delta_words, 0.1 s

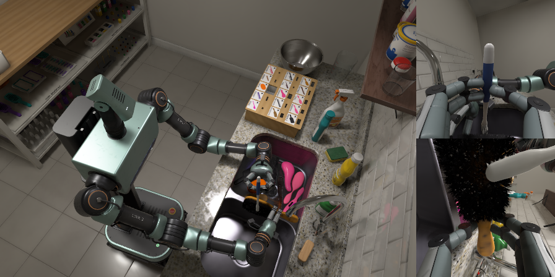R 334 1203 419, 50 37 78, 15 -93 35, 21, tips 0 -22 145, 12 19 146, -12 14 146. L 241 1074 465, -25 -27 -93, -96 20 20, 7, tips 0 14 129, 12 -10 130, -12 -9 131. Base. Camera 2193, 3 84 55, 100 -4 0

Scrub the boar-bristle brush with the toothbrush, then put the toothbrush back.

R left 1 up 1 tipaway 0 close 15t500530486i500477490m500475488 L left 2 away 1 tipaway 0 close 7t500486489i500510495m500513491 B500500500
